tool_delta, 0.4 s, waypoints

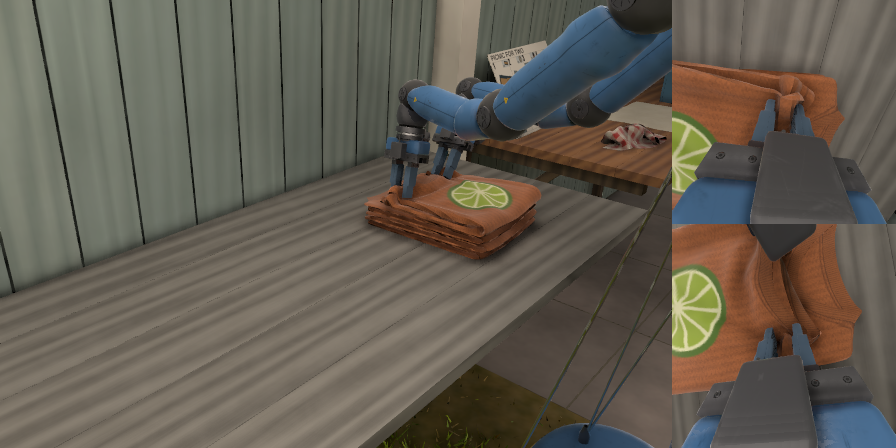R 272 563 1508, -34 81 -47, -73 9 68, 25. L 156 563 1382, -13 96 -27, -73 9 67, 26. Base. Camera 652, 0 42 91, 100 0 0

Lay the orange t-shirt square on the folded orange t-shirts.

R501507500498499498525 L501507500497500499523 B500500500
